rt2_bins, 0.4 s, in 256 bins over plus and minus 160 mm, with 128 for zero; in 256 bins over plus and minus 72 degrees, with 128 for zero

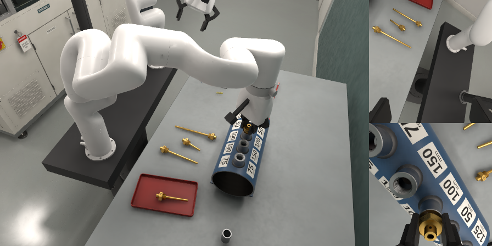R 627 -266 211, 0 0 -100, -79 61 0, 26. L 346 24 372, -22 -56 -80, -88 -24 41, 89. Camera 594 -856 818, -20 65 -73, 95 30 0

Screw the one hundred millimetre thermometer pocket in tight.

0 128 128 128 128 128 127 139 128 128 128 128 128 128 0
